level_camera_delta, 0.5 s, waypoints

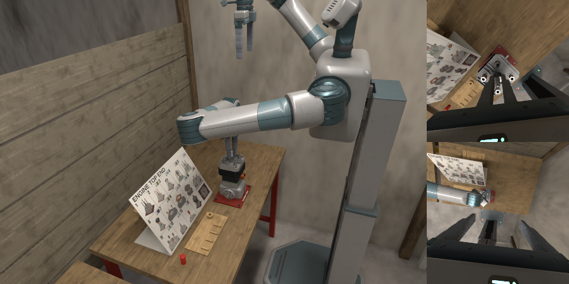R 120 272 1228, 0 100 0, 41 0 91, 128. L 43 732 1118, 0 100 0, 88 0 48, 20. Base. Camera 977, -3 50 86, 100 6 0

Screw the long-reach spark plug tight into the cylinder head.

R500500500 L500501500500648501480 B500500500
